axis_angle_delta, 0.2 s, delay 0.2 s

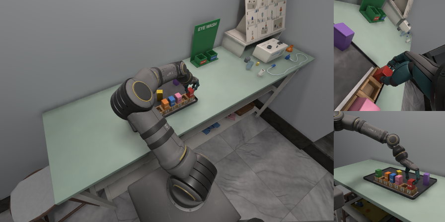R 439 -291 77, 0 0 -100, 2 -100 0, 25, tips 13 20 105, 18 57 105, 3 57 105. Base. Camera 3 120 666, 51 -31 -80, -52 -86 0

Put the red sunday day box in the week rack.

position: 0.1 0.0 1.1; gripper: 4.0; thumb: 0.0 -0.8 0.0; index: 0.0 0.9 0.0; middle: 0.0 0.9 0.0
base: 0.0 0.0 0.0
